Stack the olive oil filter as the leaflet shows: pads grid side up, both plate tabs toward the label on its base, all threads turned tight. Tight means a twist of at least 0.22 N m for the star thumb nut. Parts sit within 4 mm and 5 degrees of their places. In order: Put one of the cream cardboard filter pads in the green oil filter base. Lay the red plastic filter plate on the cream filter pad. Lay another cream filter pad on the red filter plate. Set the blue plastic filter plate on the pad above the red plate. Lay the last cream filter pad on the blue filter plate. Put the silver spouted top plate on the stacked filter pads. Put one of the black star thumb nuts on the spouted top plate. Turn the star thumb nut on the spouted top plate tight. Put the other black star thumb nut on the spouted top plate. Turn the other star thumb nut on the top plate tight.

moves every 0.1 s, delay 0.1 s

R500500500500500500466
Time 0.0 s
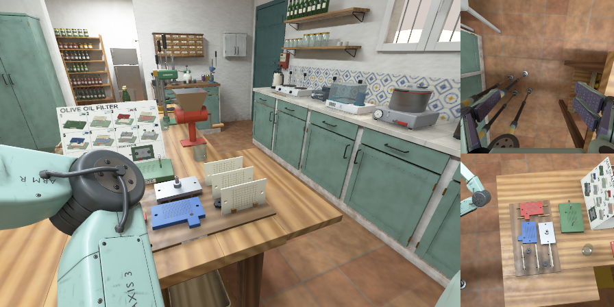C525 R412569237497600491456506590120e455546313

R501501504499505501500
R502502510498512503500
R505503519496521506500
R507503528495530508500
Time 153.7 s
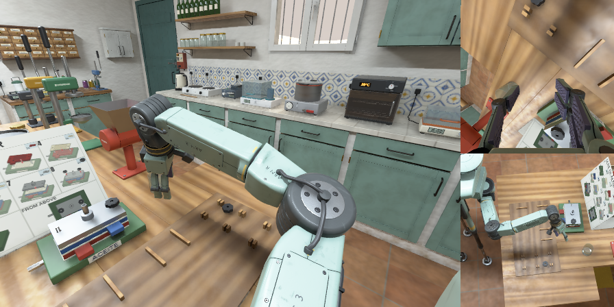C525 R460589386492593536490535407066e535557313

R560511511492509498500
R560514510488509498500
R556516509485509498500e503501499
R552517508482508498500e496501503
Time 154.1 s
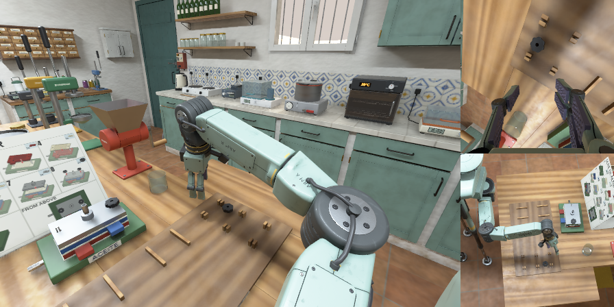C525 R485594390498598522478521405066e541559309

R540514507483506499500
R531513505485505500500
R519508503490503500500
R508504501
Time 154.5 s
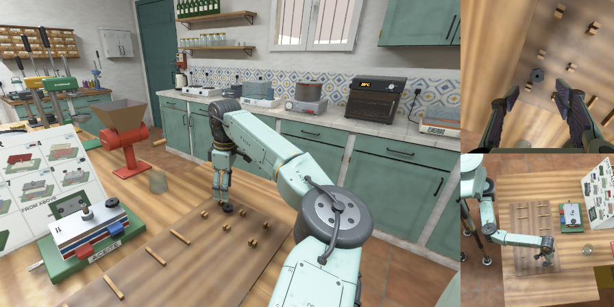C525 R499599393499600501472501404066e537561313

R501501500499500499500
hold
hold
hold
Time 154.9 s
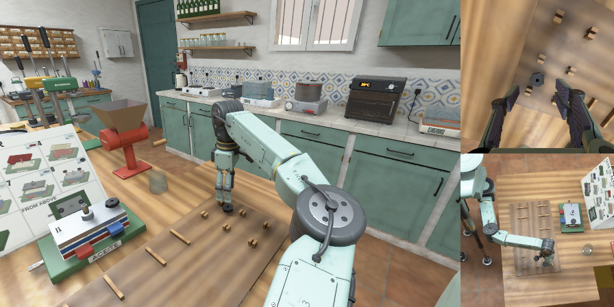C525 R499600393500600500472500404066e536561313

hold
hold
R500500501
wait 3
R500504500500500500482
R500509500500501500500
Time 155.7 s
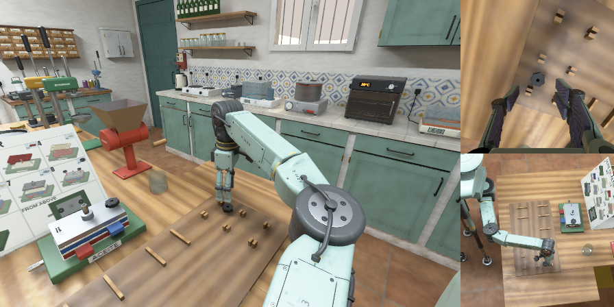C525 R499600393500600500472500404065e536561313

R500515499
R500517499
R501519500500501500500
R501519500
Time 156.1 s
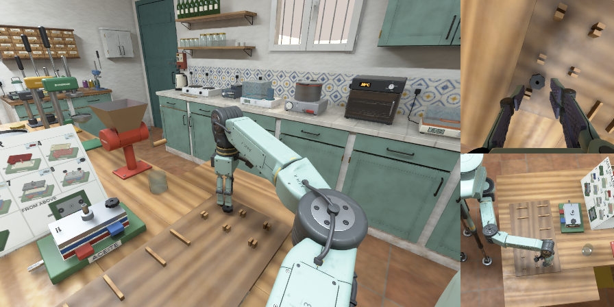C525 R499606393500600500471500404048e538564313

R501518500
R500515500
R500512500
R500509500
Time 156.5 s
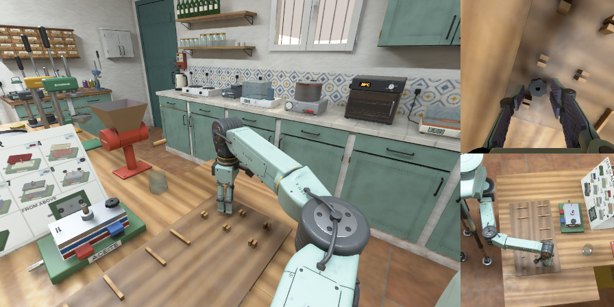C525 R499613393500600500470500405048e540567313

R500506500
R500504500
hold
hold
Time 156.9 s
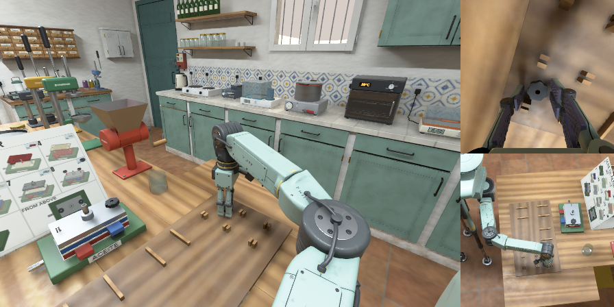C525 R499615393500600500470500405048e540568313

hold
R500500500500500499460
R500500500500500499460
R499500500500500500460
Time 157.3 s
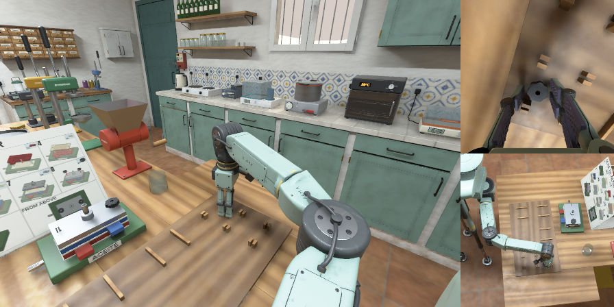C525 R499615393501600500470500405041e540568313

R500500500500500500460
R500500500
hold
hold
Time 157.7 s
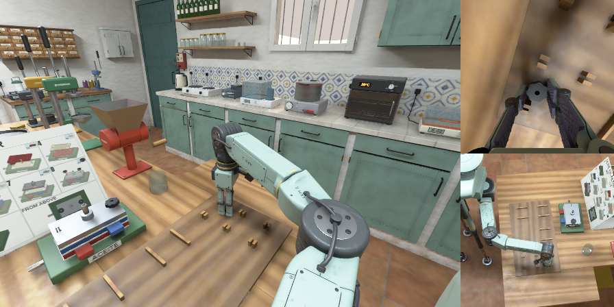C525 R499615393501600500470500405036e540568313

hold
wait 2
R500496500
R500491500
R499485500
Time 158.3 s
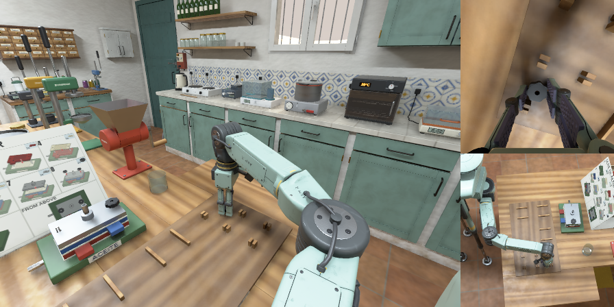C525 R499614393501600500470500405036e539567313

R499480500501498500500
R496477500504492499500
R492476500507485498500
R486479499512476497500
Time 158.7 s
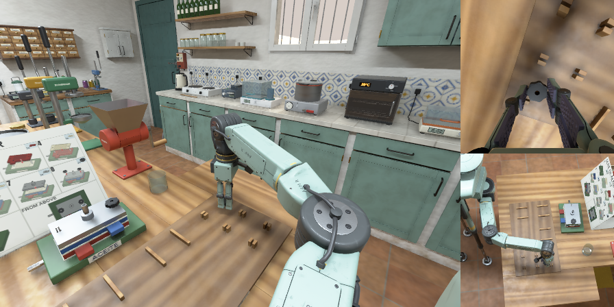C525 R498606393501600504477504403036e539563312

R482483499515469496500
R479486498516463495500
R476487497516459493500
R474487496516456491500
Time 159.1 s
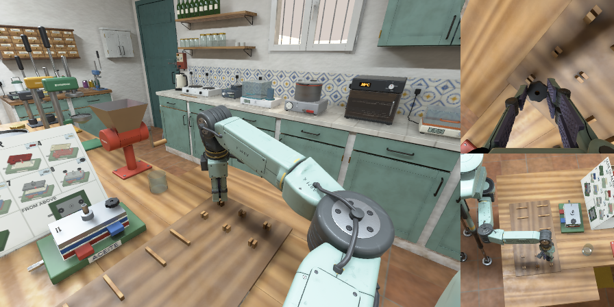C525 R490599392501597525523524406035e545560307

R474487494515455490500
R474487493513455488500
R472487492513454487500
R472486491512455485500
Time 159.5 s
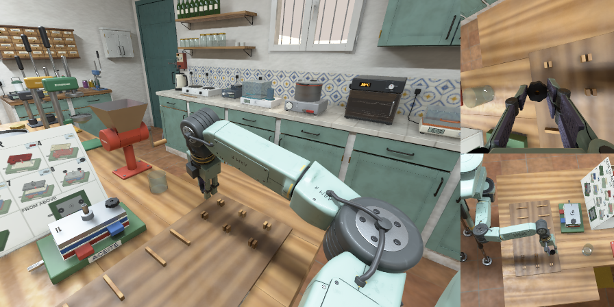C525 R479594390494590543578531445035e548560304

R471486490513455484500
R470485489513454483500
R469486487512454482500
R469486486512455480500
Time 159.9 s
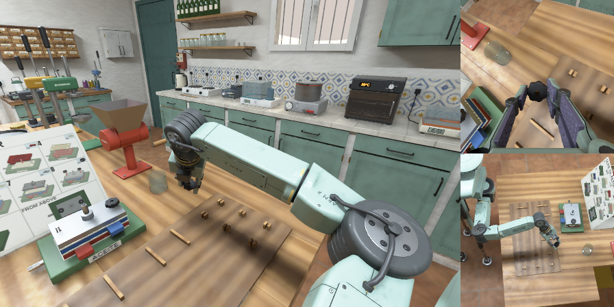C525 R467588385483584552599514509035e549560303

R467486486513455479500
R466487486512456478500
R465487485511455478500
R463487485511455477500
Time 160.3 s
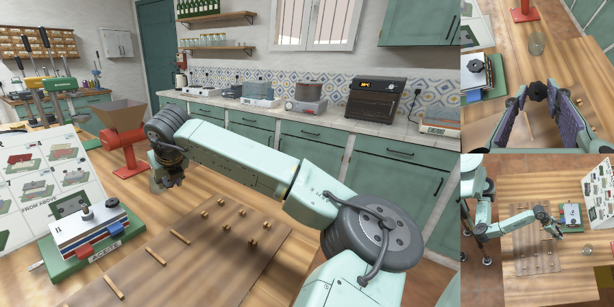C525 R454583380475581553573480565035e544557306

R463487485510456476500
R463489485510457476500
R462490485509456476500
R461492485507456476500e463495519
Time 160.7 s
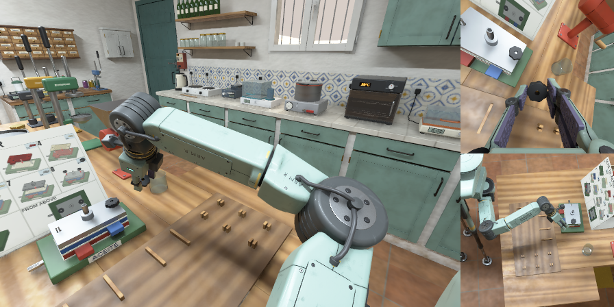C525 R438578373472583547511454588035e534553312

R459494485506456475500e455504525
R459497486505457476500e452503523
R460500486504457477500
R460504486501456478500
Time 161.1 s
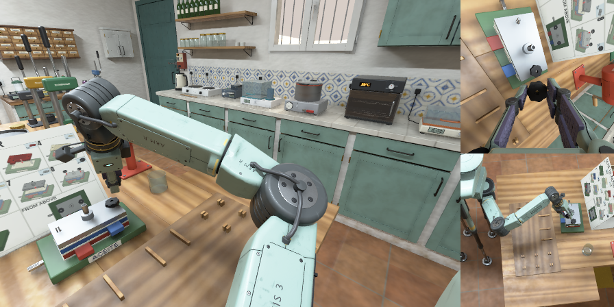C525 R422576367475590537443456569035e515553320

R460507487499457479500
R460511488497457480500
R462514487495458482500
R465518487492459484500
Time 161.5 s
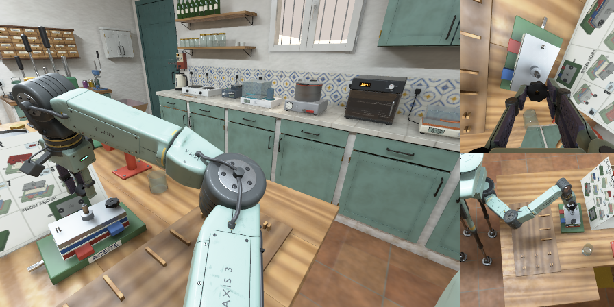C525 R405579362485597521404481521035e492552324

R470519489490465487500
R476519492491472490500
R483517494493480493500
R491513497496488496500
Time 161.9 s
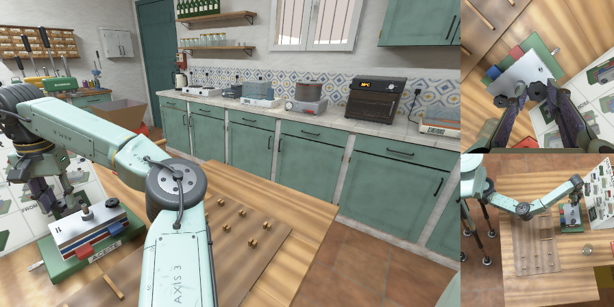C525 R394587358497600503403498476035e473556324

R496509498498495498500
R499504500499498499500
hold
R500500500
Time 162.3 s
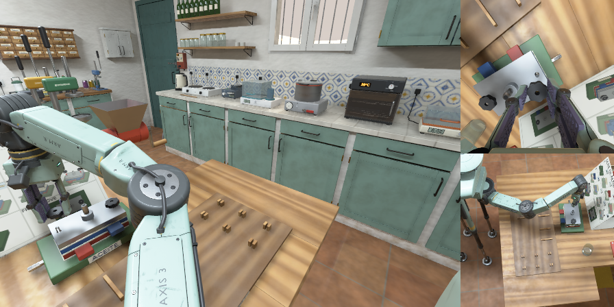C525 R392590357500600500405500469035e471557324

hold
hold
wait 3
R500500499
R501501497
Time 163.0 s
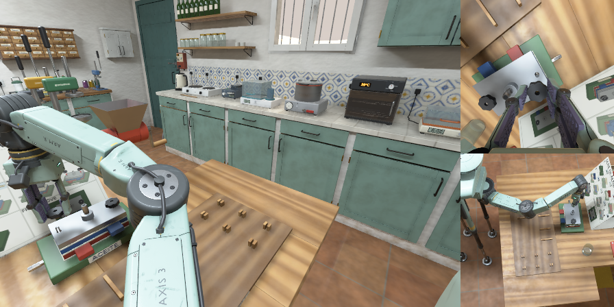C525 R392590357500600500405500469035e471557324

R501502496
R501502496
R501502495
R502502495
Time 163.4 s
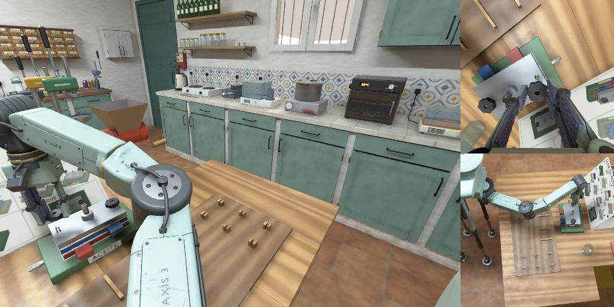C525 R392591355500600500405500469035e473558324

R502502495499500499500
R502502495
R501503495
R502503496e505497500
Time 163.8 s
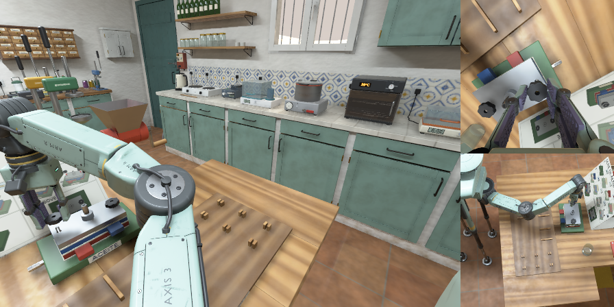C525 R393592353501600499405501469035e474558325

R501503497e506497499
R501503498e503500500
R500504499
R500504500
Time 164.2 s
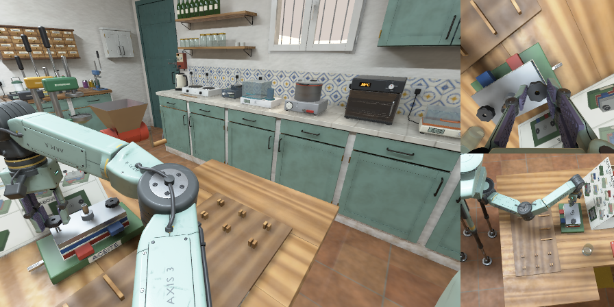C525 R394593352501600499405500469035e475558325

R500504500
R501505499
R501505500
R500505500
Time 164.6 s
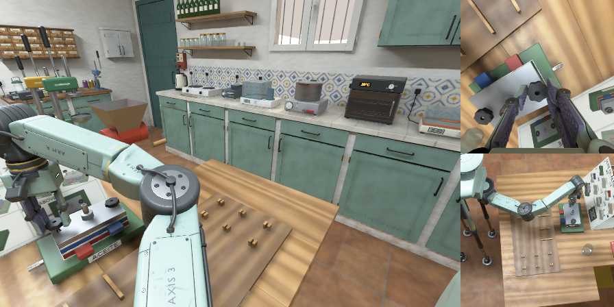C525 R394595352501600499405500469035e476559325

R500505500
R500504500
R500504500
R500500500
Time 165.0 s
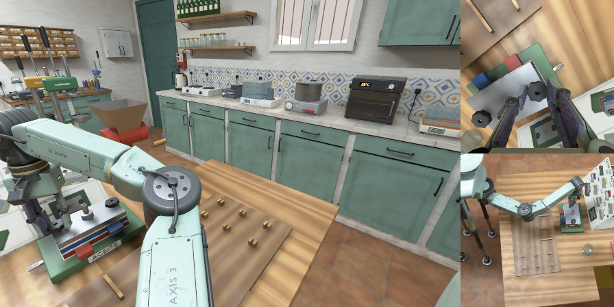C525 R394596352501600499405500469035e476559326

hold
hold
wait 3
R500500500500511500500
R500500500500524500500
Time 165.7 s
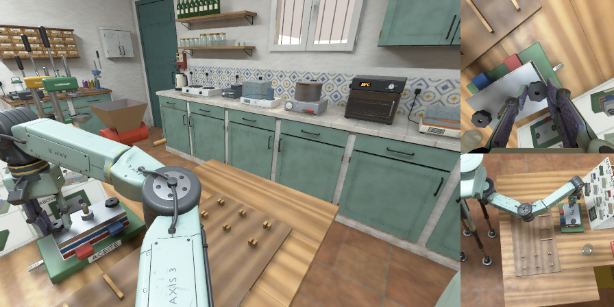C525 R394596352501600499405500470035e476559325

R500500500500538500500
R500500500500548500500
R500500500500554500500
R500500500500556500500
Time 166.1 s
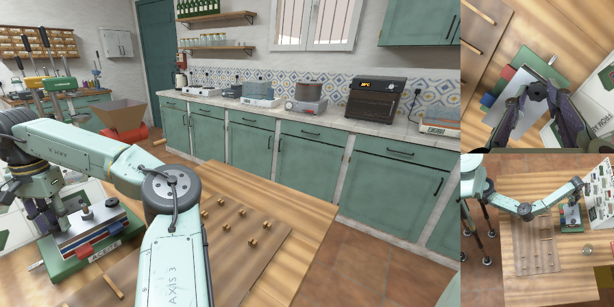C525 R394596352500600499404500527035e477557325

R500500500500555500500
R500500500500556500500
R500500500500556500500
R499500500500556500500
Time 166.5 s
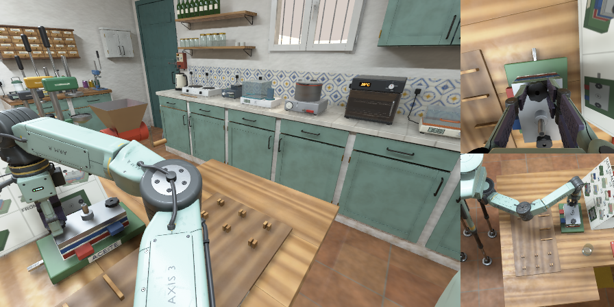C525 R394596352499600499451500587035e477554324

R499500500500556500500
R499500500500556500500
R499500500500555500500
R499500500500556500500
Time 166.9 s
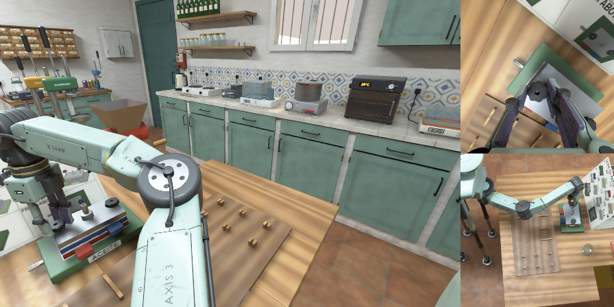C525 R394596352499600500527500596035e478550322

R499500500500555500500e499500500
R499500500500555500500
R499500500500556500500
R499500500500555500500e499502501
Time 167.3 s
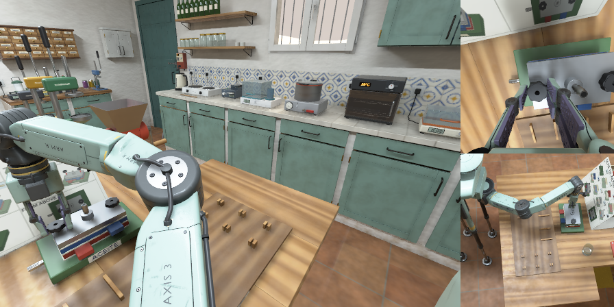C525 R394596352499600501587500549035e478549322

R499500500500555500500
R499500500500556500500
R500500500500555500500e499501500
R500500500500555500500
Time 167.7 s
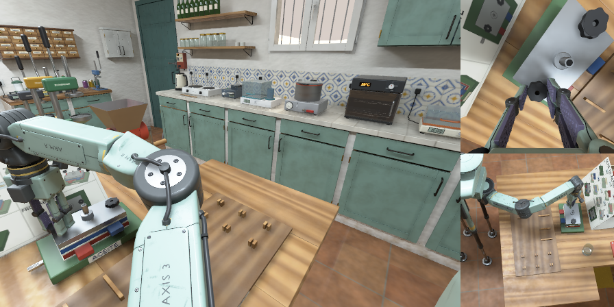C525 R394596352500600501596500472035e478549322

R500500500500555500500
R500500500500555500500e499499499
R500500500500544500500e499506503
R500500500500533500500
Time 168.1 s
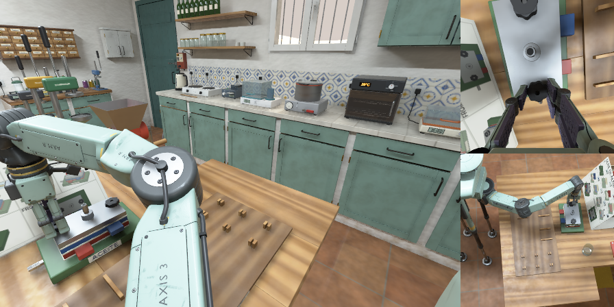C525 R394596352501600501551500414035e477549322

R500500500500518500500
R500500500500506500500
R500500500500501500500
hold
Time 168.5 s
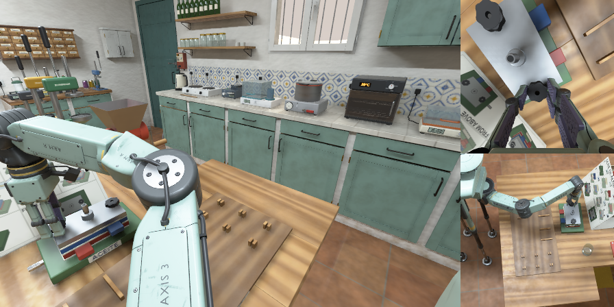C525 R394596352501600501530500405035e477549322

R500500500500500500510
R500500500500500500508
hold
hold
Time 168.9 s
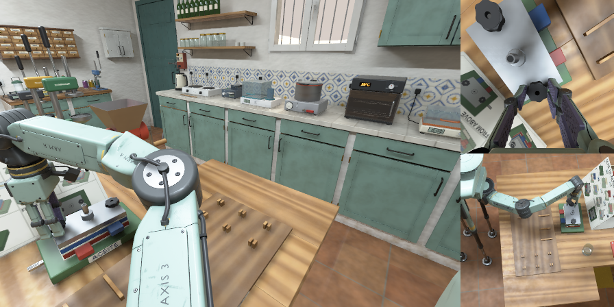C525 R394596352501600501530500405044e477549322

R500500500500498500500
R500500500500489500500
R500500500500476500500
R500500500500461500500
